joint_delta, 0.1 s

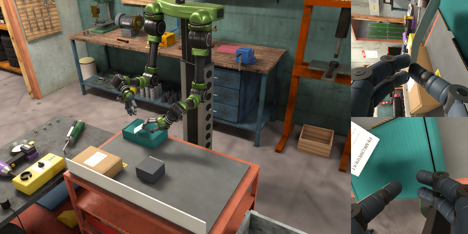R joints -13 10 105 59 -91 113, 509 25 986, 6 38 -92, 6 -93 -37, 17, tips 0 -18 146, 12 16 147, -12 16 147. L joints 22 -2 109 35 -90 -62, 563 215 986, 69 -69 -21, -15 15 -98, 0, tips 0 6 144, 12 -6 146, -12 -7 146. Torso joints 674. Base. Camera 1425 1489 1968, -56 -64 -52, -73 68 -4

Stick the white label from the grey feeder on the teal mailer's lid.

Rt500500500i500499500m500499500 L489595388545371302500t500490495i500509496m500509496 B500500500
